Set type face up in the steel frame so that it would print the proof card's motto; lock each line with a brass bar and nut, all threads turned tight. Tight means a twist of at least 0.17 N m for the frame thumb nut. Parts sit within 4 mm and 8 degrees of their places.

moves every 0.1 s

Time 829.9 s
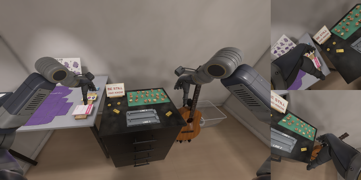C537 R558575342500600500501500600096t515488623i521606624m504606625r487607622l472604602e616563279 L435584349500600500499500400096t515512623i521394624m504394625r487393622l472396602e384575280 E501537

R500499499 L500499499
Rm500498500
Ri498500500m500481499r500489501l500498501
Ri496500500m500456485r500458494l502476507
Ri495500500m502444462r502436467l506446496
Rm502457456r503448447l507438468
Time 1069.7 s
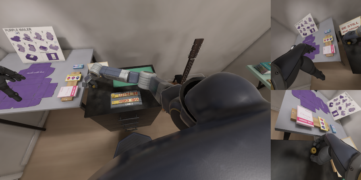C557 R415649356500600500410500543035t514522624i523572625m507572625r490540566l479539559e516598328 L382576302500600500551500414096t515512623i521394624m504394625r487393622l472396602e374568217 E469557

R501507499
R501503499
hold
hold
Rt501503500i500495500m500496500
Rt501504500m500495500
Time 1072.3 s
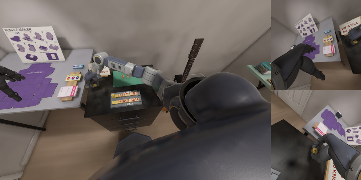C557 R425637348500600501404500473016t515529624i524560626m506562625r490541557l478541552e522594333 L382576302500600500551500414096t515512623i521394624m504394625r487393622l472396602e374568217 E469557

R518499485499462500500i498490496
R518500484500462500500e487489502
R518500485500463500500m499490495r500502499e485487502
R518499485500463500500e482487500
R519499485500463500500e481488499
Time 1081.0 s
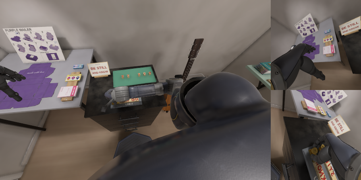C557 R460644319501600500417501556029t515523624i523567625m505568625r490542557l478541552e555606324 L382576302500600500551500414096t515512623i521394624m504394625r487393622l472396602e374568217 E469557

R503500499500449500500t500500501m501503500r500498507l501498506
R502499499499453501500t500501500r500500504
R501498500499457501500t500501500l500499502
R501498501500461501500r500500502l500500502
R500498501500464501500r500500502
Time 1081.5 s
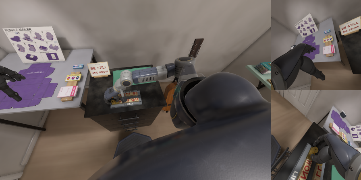C557 R461644319501600500403501477031t515524624i523570625m506570625r490541563l478539557e562581337 L382576302500600500551500414096t515512623i521394624m504394625r487393622l472396602e374568217 E469557

R499499501499463500500
R499499500499459500500r500500502l500500501
R500499499499455501500l500500501
R500499499500451501500r500499501e461503506
R500499499500448501500r500499501
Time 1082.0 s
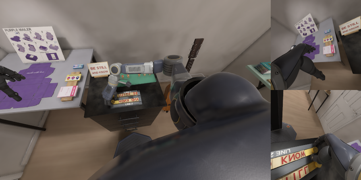C557 R460644319500600500452500412031t515524624i523570625m506570625r490541566l478539559e548581340 L382575302500600500551500414096t515512623i521394624m504394625r487393622l472396602e374568217 E469557

R500499499500446500500e445492504
R500499499500446500500
R500499499500446500500e444488496
R500500499501446500500
R501499499501446500500e451486490
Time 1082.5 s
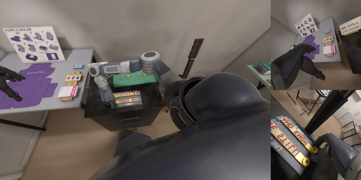C557 R460644319500600500550500413031t515524624i523570625m506570625r490540566l478539559e519577339 L382576302500600500551500414096t515512623i521394624m504394625r487393622l472396602e374568217 E469557

R502500499500446500500
R501500500500446500500e466487488
R501499500501449500500
R501499499500458500500
R501500499500470500500e488491495
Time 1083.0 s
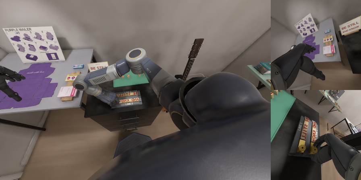C557 R460644319500600500599500486031t515524624i523570625m506570625r490540566l478539559e503570334 L382576302500600500551500414096t515512623i521394624m504394625r487393622l472396602e374568217 E469557

R501500499500484500500
hold
hold
hold
Rt500504500i501496500m500496500
hold
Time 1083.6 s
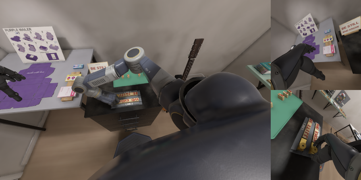C557 R460644319500600500600500495028t515525624i524568625m506568625r490540566l478539559e501569333 L382576302500600500551500414096t515512623i521394624m504394625r487393622l472396602e374568217 E469557

R502500500t500504500m500496500
Rt500504500i500496500m500496500
Ri500496500m500496500
Rt500503500i500496500m500495500
Rt500499500i500498500m500501500
Rt500507498i499497499m500497498r500500499
Rt501515496i498494498m499493497r500500497l501500498
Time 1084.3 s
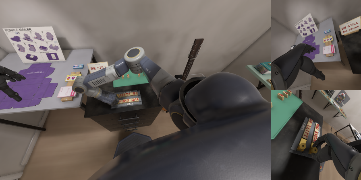C557 R460644319500600500600500495020t515529624i524563625m506564625r490540566l478539559e501569334 L382576302500600500551500414096t515512623i521394624m504394625r487393622l472396602e374568217 E469557

Rt502518495i498493498m499491497
R501499499500507500500t501513496i499494498m500493498r500500497l501501497
R501499499500518500500i499493498r500500497
R502500500500531500500r500500497l501500498
R502500500500544501500r500500497l500500498e519510508
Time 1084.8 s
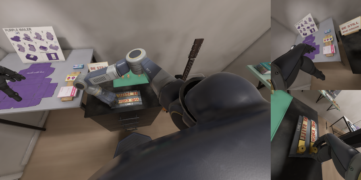C557 R460644319501600500595499468017t515531624i524563625m507563625r490540561l479540556e504571334 L382576302500600500551500414096t515512623i521394624m504394625r487393622l472396602e374568217 E469557

R502499500500552501500
R502499500500554500500m499493497r500500497l500500498e533512511
R502500500500554500500
R502500500500554500500r500501498l500501498e546511510
R502499500500554500500
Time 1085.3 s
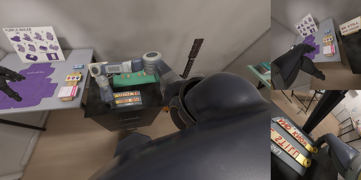C557 R460644319500600500523500403017t515531624i524563625m506563625r490540558l479540553e524577340 L382576302500600500551500414096t515512623i521394624m504394625r487393622l472396602e374568217 E469557

R502500500500554500500e553511503
R502500500500554500500t502515496i499492498m500492497r499501499l500501498
R502500499501553500500t502516495e552507495
R501500499501551500500t502518494i499491497m500491496
R501500500500547500500t503519494i498490497m500490496r500501499e537495495
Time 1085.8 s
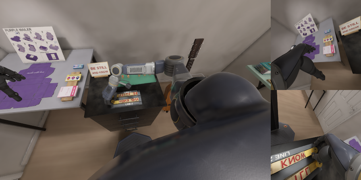C557 R460644319501600500430501429016t515531624i524563625m506563625r490542557l478542551e552582339 L382576302500600500551500414096t515512623i521394624m504394625r487393622l472396602e374568217 E469557

R502500500500543500500
R502500499500540500500r500502499e521500494
R502500498500539500500e518527484
R501500498501540500500e512541478
R501500498501541500500
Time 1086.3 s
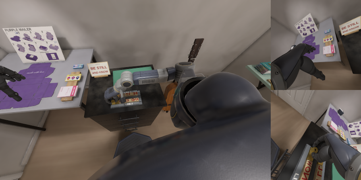C557 R460644319500600499400500498016t515531624i524563625m506563625r490543556l478542550e564589333 L382576302500600500551500414096t515512623i521394624m504394625r487393622l472396602e374568217 E469557

R501500499500543500500
R501500499500548499500
R500500499501552499500
R500500499501554499500e454538477
R501500499500554499500
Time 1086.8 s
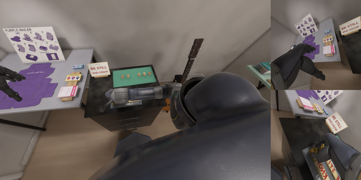C557 R460644319499600499438500578016t515531624i524562625m506563625r490543556l478542550e551612319 L382576302500600500551500414096t515512623i521394624m504394625r487393622l472396602e374568217 E469557

R501500499501546499500e451519484
R501500499501535499500
R501500499500521499500
hold
hold
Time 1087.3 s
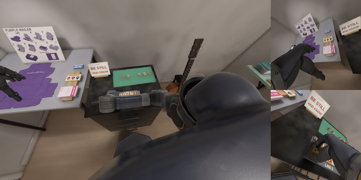C557 R460644319499600500487500599016t514531624i523562625m506562625r490543556l478542550e536618313 L382576302500600500551500414096t515512623i521394624m504394625r487393622l472396602e374568217 E469557

Rt502517494i499492497m500492497
R501500499500496499500t501507498i500497499m500497499
R502500499500486499500t500499500i500501500m500501500
R502500499500475500500t500498500i500502500m500502500e525493510
R501500500500462500500t500497500i499503500m500503500
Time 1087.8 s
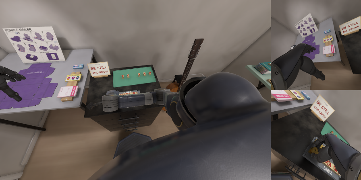C557 R460644319500600500467500595020t515529624i524564625m506564625r490543556l478542550e541617315 L382576302500600500551500414096t515512623i521394624m504394625r487393622l472396602e374568217 E469557

R501500500500451500500t500496500i500504500m500504500e548477519
R502499499500447500500t500495500i500505500m500505500r500498504l500499503
R503499499500448500500r500499503e540459525
R502500500499451500500t500498500r500498507l501498506
R501500501499454500500r500499504l500499503
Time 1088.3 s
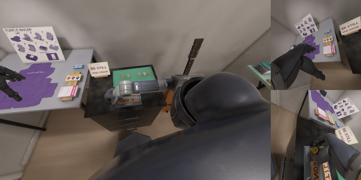C557 R460644319501600500404501529031t515524624i524569625m506570625r490542560l478541554e562598328 L382576302500600500551500414096t515512623i521394624m504394625r487393622l472396602e374568217 E469557

R501499501499457501500r500500504l501498504
R500499501499459501500r500500502l501499503
R500498501500460501500r500500502
R499498501500459501500r500500502l500500502
R499499500500457500500r500500502
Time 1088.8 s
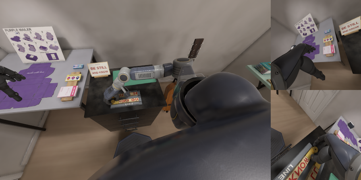C557 R461644319501600500412501452031t515524624i524570625m506570625r490541564l479539559e558583337 L382576302500600500551500414096t515512623i521394624m504394625r487393622l472396602e374568217 E469557

R499499499499454500500r500499501
R500499498499450500500r500499501
R500499498500447501500e449493507
R500499499500446501500
R500499500500447500500e444487500
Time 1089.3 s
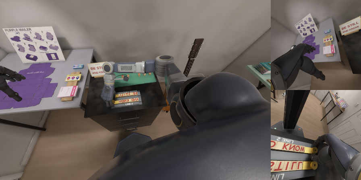C557 R460644319500600500488500401031t515524624i524570625m506570625r490540566l478539559e535582340 L382576302500600500551500414096t515512623i521394624m504394625r487393622l472396602e374568217 E469557

R500500499500447500500
R500500499501447500500e449487492
R501500499501447500500
R501499499500447500500e461485489
R501499499500447500500
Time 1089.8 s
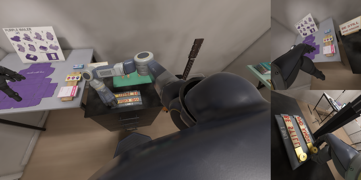C557 R460644319500600500578500437031t515524624i524570625m506570625r490540566l478539559e509575336 L382576302500600500551500414096t515512623i521394624m504394625r487393622l472396602e374568217 E469557

R501499500500453500500e476487491
R501500499500463500500e482483494
R502500499500476500500e486483496
R502500500500489500500
hold
